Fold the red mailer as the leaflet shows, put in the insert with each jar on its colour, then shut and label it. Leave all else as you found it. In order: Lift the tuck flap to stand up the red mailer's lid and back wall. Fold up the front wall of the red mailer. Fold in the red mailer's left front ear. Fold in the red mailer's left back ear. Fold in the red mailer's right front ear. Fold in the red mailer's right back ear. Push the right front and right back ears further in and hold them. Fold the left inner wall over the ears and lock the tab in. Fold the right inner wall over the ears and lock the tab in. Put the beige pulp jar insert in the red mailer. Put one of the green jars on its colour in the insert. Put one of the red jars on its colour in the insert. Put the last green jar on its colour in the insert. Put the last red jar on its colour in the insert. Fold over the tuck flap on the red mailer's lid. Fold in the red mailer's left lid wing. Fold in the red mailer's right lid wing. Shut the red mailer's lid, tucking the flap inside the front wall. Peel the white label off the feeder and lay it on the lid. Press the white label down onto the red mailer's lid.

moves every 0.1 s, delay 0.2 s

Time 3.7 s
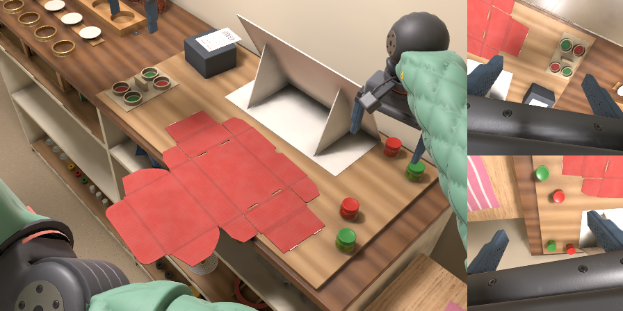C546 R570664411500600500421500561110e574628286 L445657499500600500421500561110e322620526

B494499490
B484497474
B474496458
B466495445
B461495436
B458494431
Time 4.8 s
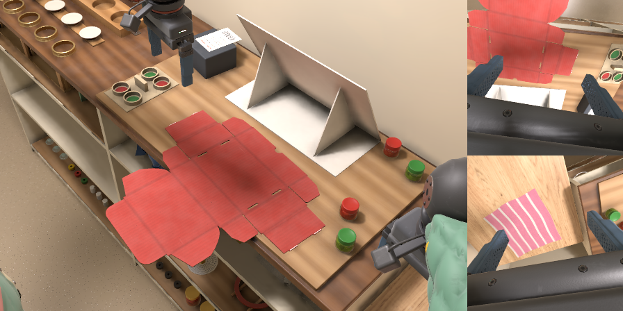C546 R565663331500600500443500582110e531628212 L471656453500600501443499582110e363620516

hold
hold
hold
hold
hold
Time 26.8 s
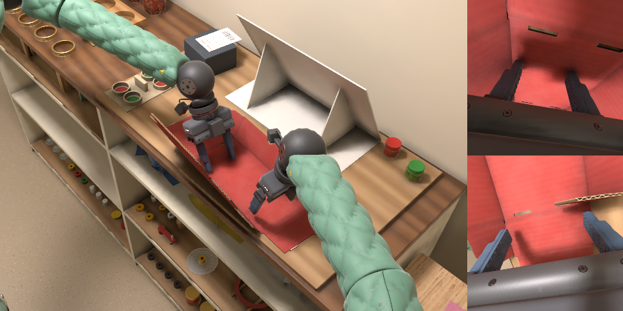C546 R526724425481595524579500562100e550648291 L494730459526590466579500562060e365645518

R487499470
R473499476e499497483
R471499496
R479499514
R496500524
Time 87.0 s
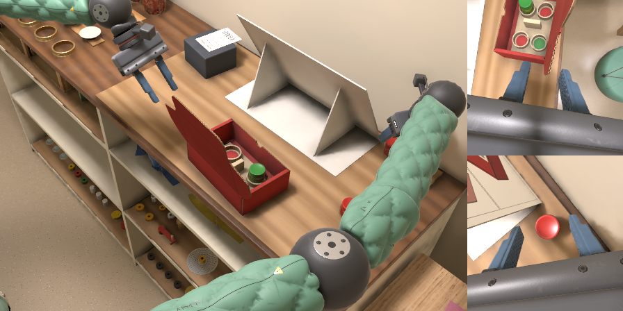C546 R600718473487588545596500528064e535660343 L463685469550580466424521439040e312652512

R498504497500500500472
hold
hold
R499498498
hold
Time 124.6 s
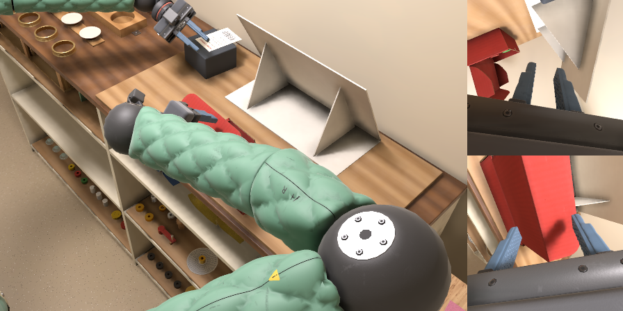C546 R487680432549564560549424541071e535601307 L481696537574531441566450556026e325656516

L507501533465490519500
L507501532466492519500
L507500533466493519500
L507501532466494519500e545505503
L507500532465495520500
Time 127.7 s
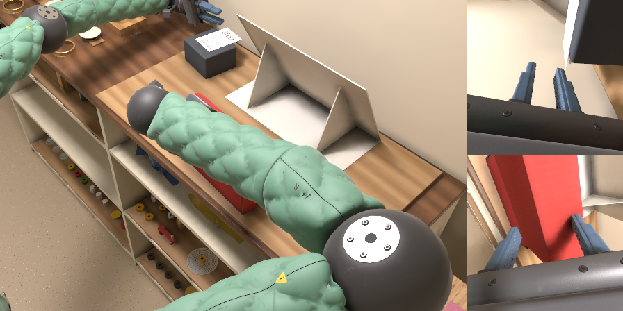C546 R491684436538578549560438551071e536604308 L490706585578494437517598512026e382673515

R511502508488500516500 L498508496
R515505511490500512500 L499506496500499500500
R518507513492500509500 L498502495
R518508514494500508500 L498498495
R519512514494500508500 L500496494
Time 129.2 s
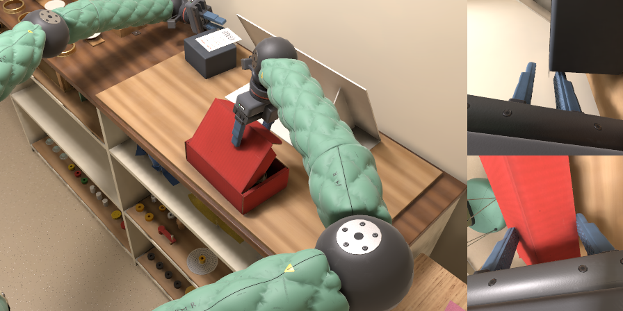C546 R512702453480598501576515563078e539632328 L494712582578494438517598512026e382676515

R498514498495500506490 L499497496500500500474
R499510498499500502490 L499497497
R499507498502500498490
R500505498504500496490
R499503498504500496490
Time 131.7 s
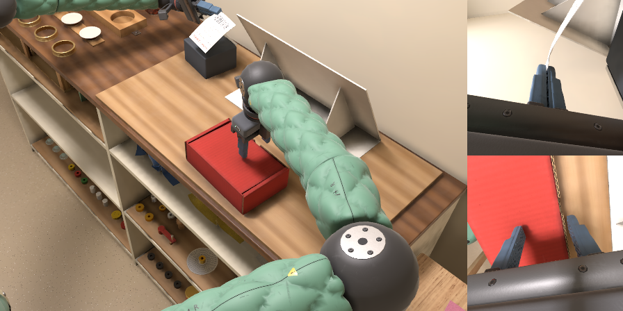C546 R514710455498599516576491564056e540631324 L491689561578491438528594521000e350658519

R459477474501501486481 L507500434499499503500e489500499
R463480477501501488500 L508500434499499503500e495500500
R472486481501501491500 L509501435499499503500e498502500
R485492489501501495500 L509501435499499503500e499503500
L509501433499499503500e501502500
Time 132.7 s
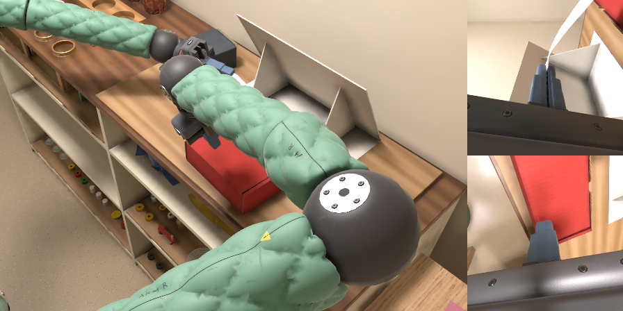C546 R492695441524595520573469561000e533606322 L501690492582496443517597517000e334656517

L505499461499499501500
L502499478
hold
L499498499
hold
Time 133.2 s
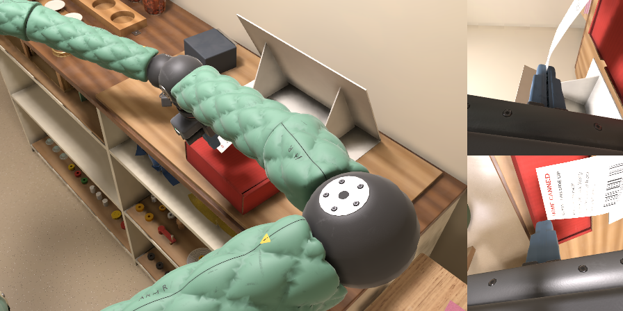C546 R492696441524595520573469561000e533606322 L504690469583497444514598516000e337659518

hold
hold
hold
R499497498 L501499499
hold
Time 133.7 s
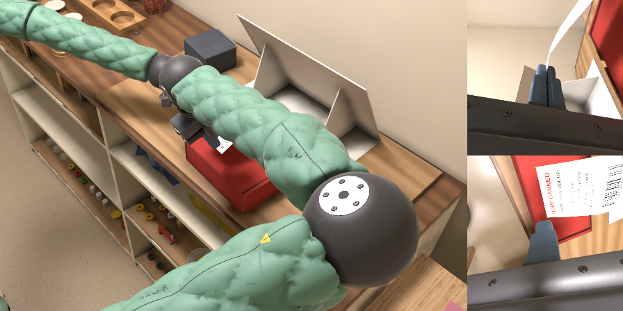C546 R492696441524595520573469561000e533606322 L504690469583497444514598516000e337659518

R499498499
hold
hold
L499505498498501499500
L498512497496502497500
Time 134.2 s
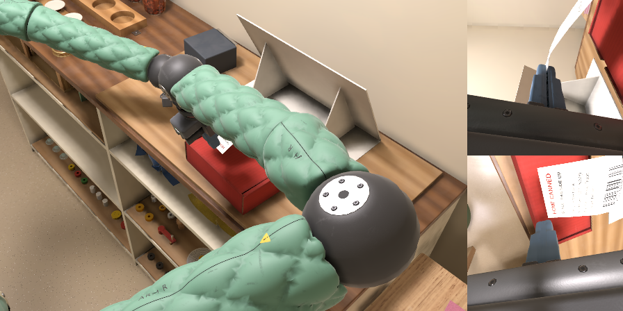C546 R492695441524595520573469561000e533606322 L505690469583497444514598516000e338659518

L498517498495502496500
L498517498495502496500
L498515497495502496500
L498514496496502496500
L499507497
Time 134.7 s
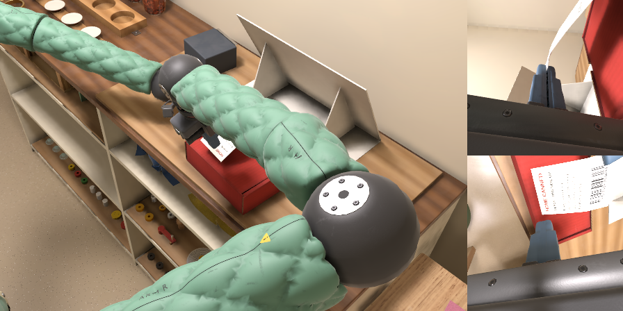C546 R492695441524595520573469561000e533606322 L504698469581488442520598508000e340665518

L499501498499500500500
hold
hold
hold
L501501499e508499501
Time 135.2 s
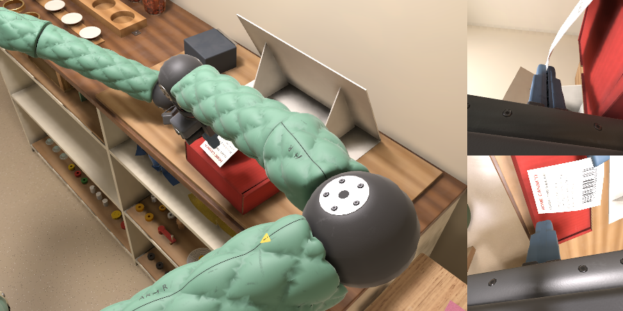C546 R492695441524595520573469561000e533606322 L503701468580484442522597504000e341669518

L501503498
L501503498
R500500499 L501503499501500500500
R504514504 L501504500502499501500
R508528511 L501505501503499502500
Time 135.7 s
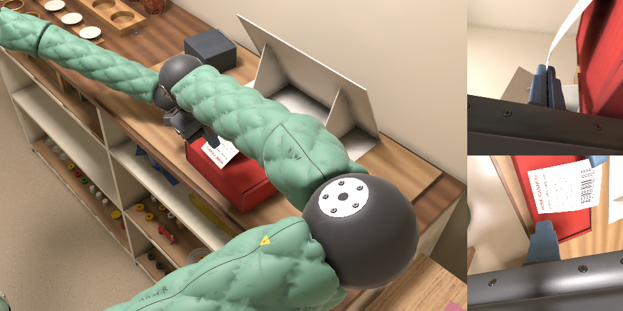C546 R492695441524595520573469561000e533607322 L504703468580484442522597504000e342668518

R510535513 L501506501503499502500
R509531511e502523520 L501505501503499502500
R505523507 L500504501503498502500
R501513502 L500503500503498502500
R500511498 L499504499503499502500
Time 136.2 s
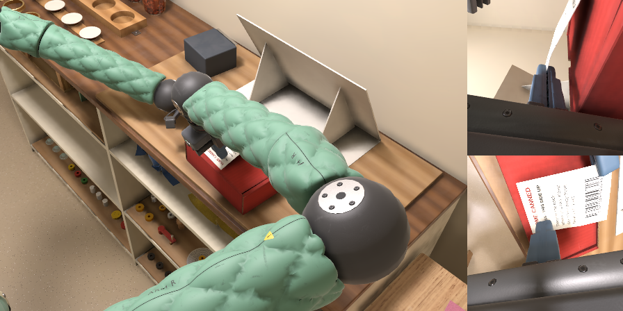C546 R496710447523595519573470561000e534615328 L505706470581490442519598509000e342668518

R500509498 L500504500503499502500
R500506499 L500506501503499503500
L501505502503499502500
L500502501502499501500
L500500500
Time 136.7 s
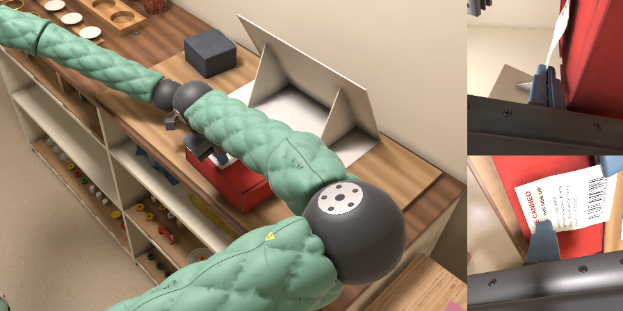C546 R496715448524595520573469561000e534618329 L505710470583496444514598515000e342667518

L500499500
hold
L500498500
L499496499
L499495498500500500513
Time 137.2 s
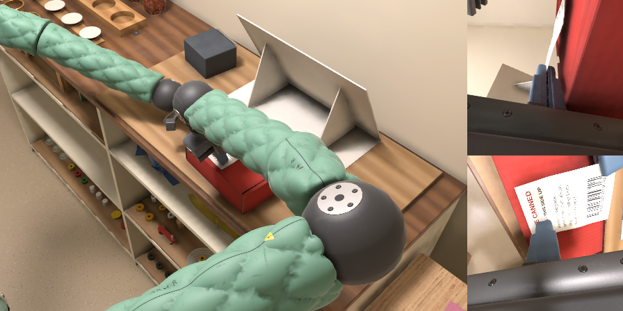C546 R496715448524595520573469561000e534618329 L505710470583498444514598516000e342666518

L499495498
hold
hold
L499500500
L493499503
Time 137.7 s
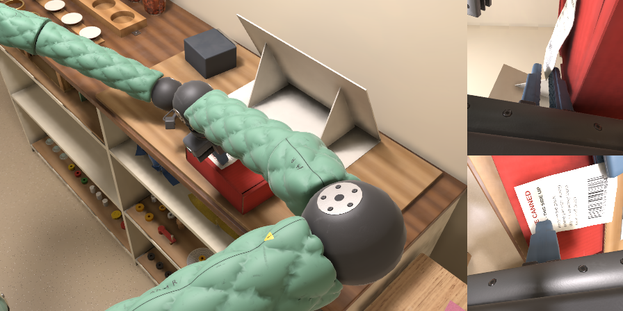C546 R496715448524595520573469561000e534618330 L505709470583498444513598516012e342666518

L487499508
L483498512
R499501499 L481495513500500500510
R497496501 L477486514
R494490505 L473478517500500500517
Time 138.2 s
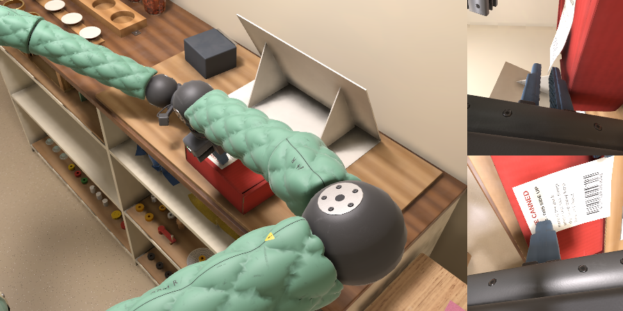C546 R496715448524595520573469561000e534618330 L500709474583498444513598516013e337665518

R489491513 L471475519
R485496518 L474478515
R489505513 L485486508
R495510506
R500507499
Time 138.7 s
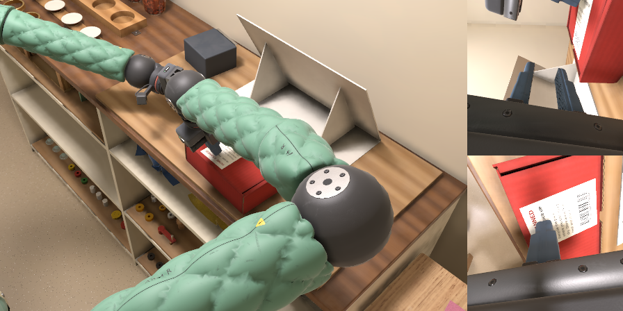C546 R491713454524595520573469561000e532618335 L486699482583498445513598516030e321660515

R500503498
hold
R500502499
R503497501e497501506
R507491504e497499505
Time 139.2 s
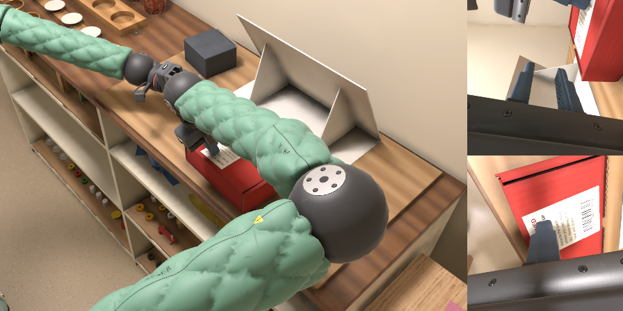C546 R491715455524595520573469561000e531619337 L486699482583498444513598516030e320660515

R515491511
R519495514
R514504510
R506510504
R501508500
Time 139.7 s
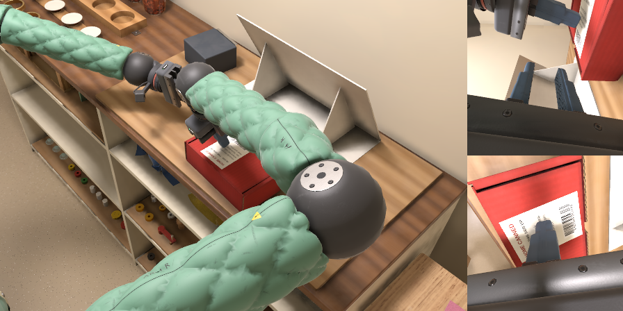C546 R497713460524595520573469561000e531619338 L486699483583498444513598516030e320660515

R500502499
hold
R500501499
R502495496
R506490492
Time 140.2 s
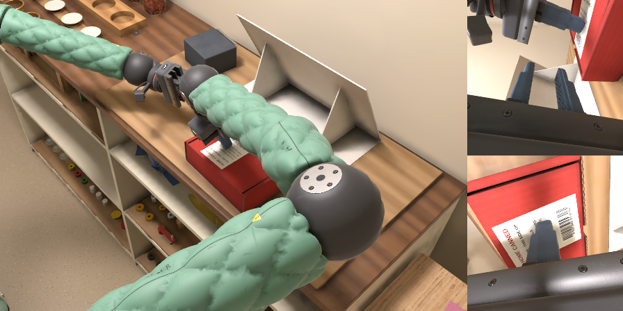C546 R498715461524595520573469561000e531621339 L486699482583498444513598516030e320660515

R512490484
R515495478
R512503482
R505510491
R501509497
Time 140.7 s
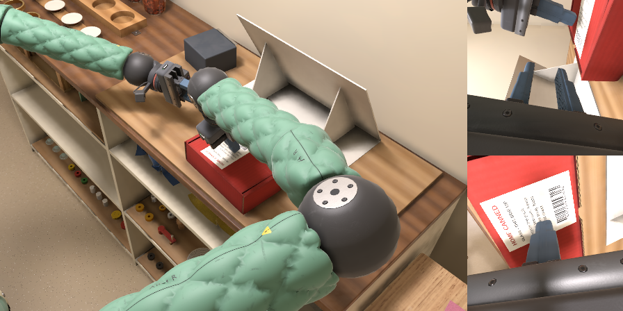C546 R503712455524595520573469561000e534619332 L486699483583498444513598516030e320660515

hold
hold
R500500499
R503495501
R507490505
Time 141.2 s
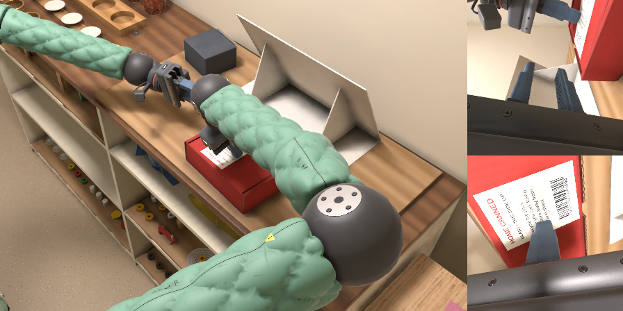C546 R504715453524595520573469561000e535621331 L486699483583498444513598516030e320660515

R514490511e496502511
R518495515
R514503511
R507510504
R502507499
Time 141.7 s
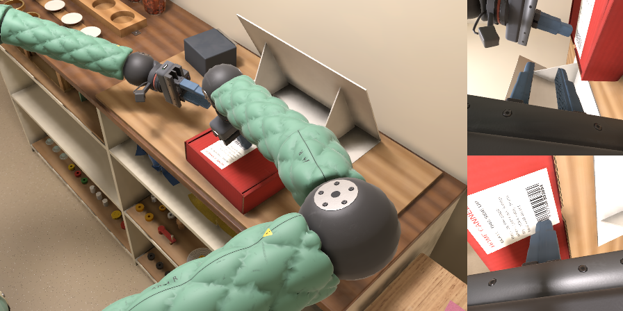C546 R510713459523595520573469561000e534620332 L486699483583498444513598516030e320660515

hold
R500500498
R500499499
R497494502
R494488507
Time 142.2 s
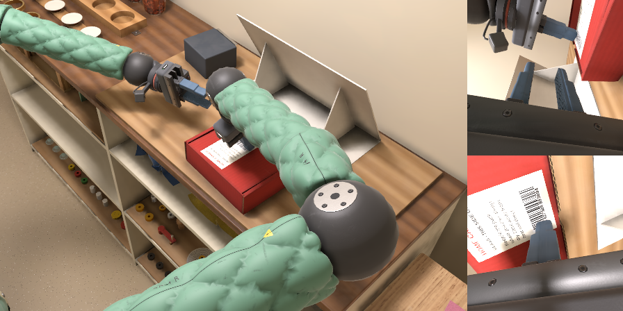C546 R511715460524595520573469561000e534623333 L486699483583498444513598516030e320660515

R488489515
R483495520
R486505515
R494510506
R499507500
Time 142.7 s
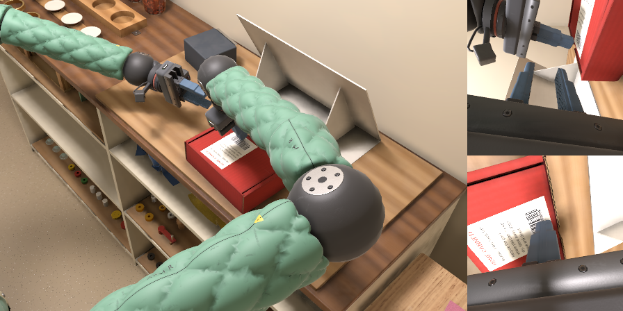C546 R506713467524595520573469561000e531622339 L486699483583498444513598516030e320660515

R500502498
hold
R500498498500500500510
R501486496500500500507
R504471492500500500521e499488495
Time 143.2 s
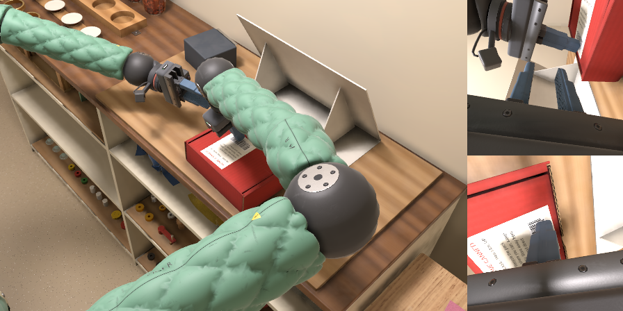C546 R505715468524595520573469561000e531624341 L486699482583498444513598516030e320660515

R511456484
R516449478500500500526
R516455477
R512466483
R507481491
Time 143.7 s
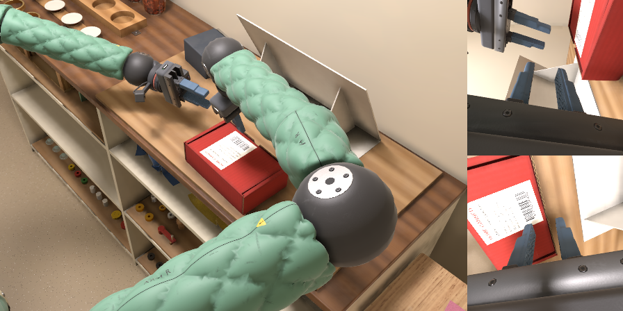C546 R510699462524595520573469561030e532615333 L486699483583498444513598516030e320660515

R502493497
hold
hold
hold
hold
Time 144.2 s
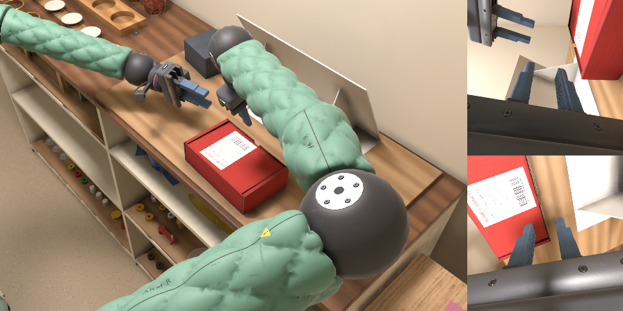C546 R513691458523595520573469561030e533611327 L486699483583498444513598516030e320660515

hold
hold
hold
hold
hold
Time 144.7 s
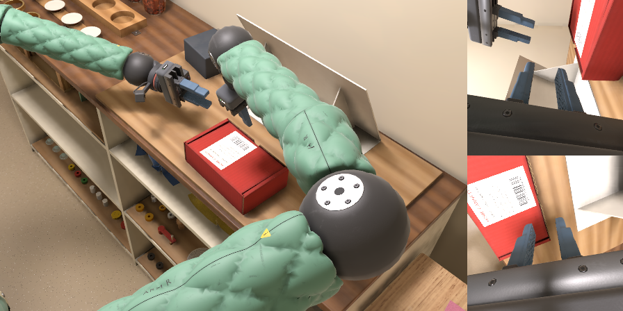C546 R513691458523595520573469561030e533611327 L486699483583498444513598516030e320660515

hold
R500498498
hold
hold
hold
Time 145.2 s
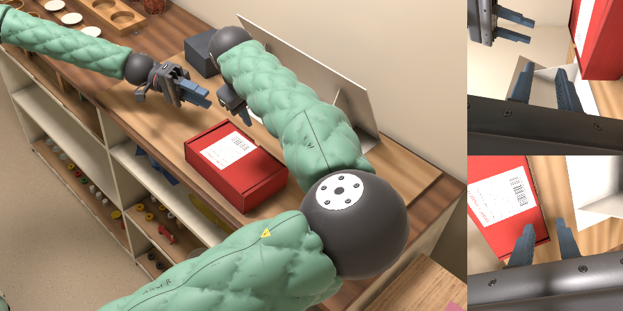C546 R513691458523595520573469561030e533611327 L486699483583498444513598516030e320660515

done
